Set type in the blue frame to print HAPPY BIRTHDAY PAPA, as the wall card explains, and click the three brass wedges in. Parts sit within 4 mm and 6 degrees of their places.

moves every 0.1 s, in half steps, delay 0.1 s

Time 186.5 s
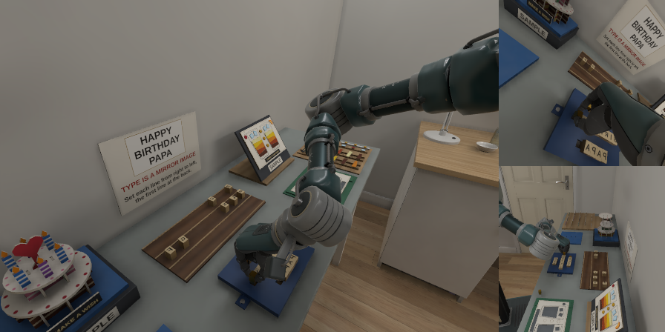C529 R504609331499600500418500557002t515534624i516557625m507546563r490542556l478542551e551544393

R503510499502500501500
R501510498e496498498
R502508496
R501506498
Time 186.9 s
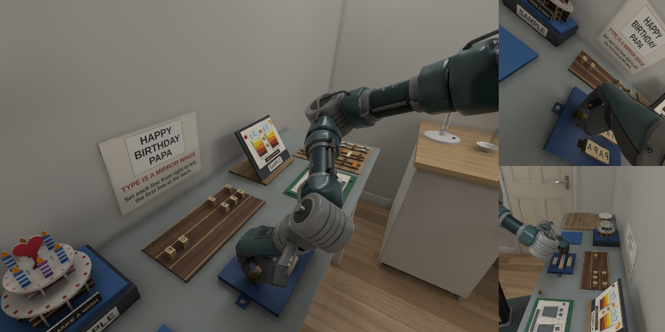C529 R504611332499600501418498557002t515534624i516557625m507546563r490542556l478542551e551544393

hold
R501500498
hold
hold
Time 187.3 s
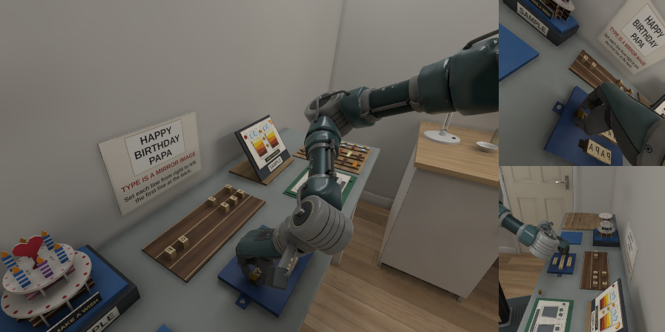C529 R504612332499600501418498557002t515534624i516557625m507546563r490542556l478542551e551545393

R501500498500498500500t501505498i501495498
Rt500501500i500500501
Rt500499500i500501500
Rt500498500i500501500
